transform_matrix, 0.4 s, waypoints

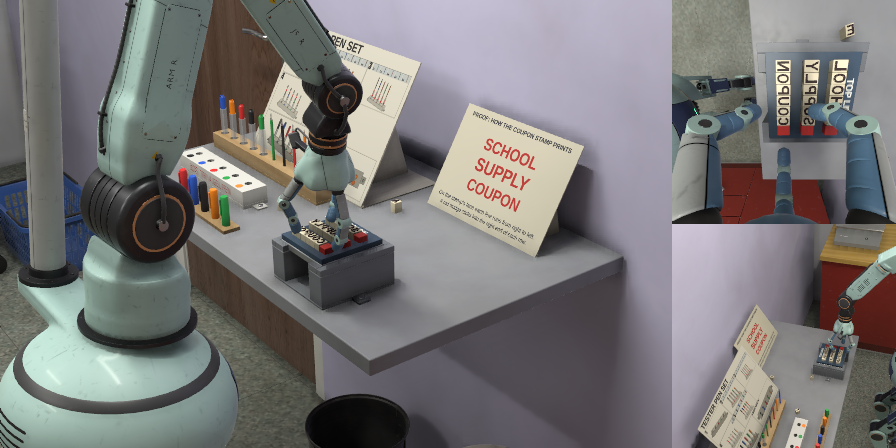R 319 73 124, 0 19 -98, 86 -50 -10, 67, tips 0 -37 147, 34 20 147, -42 24 149. Base. Camera -531 -1244 868, 50 75 -43, 82 -57 -4
matrix: 0.510 0.860 -0.004 0.319 0.844 -0.500 0.192 0.073 0.163 -0.101 -0.981 0.124; gripper: 0.067; thumb: 0.000 -0.037 0.147; index: 0.034 0.020 0.147; middle: -0.042 0.024 0.149
base: 0.000 0.000 0.000

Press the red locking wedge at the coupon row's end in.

matrix: 0.503 0.864 -0.005 0.339 0.863 -0.502 0.060 0.097 0.049 -0.034 -0.998 0.208; gripper: 0.068; thumb: 0.000 -0.041 0.146; index: 0.036 0.021 0.147; middle: -0.036 0.021 0.147
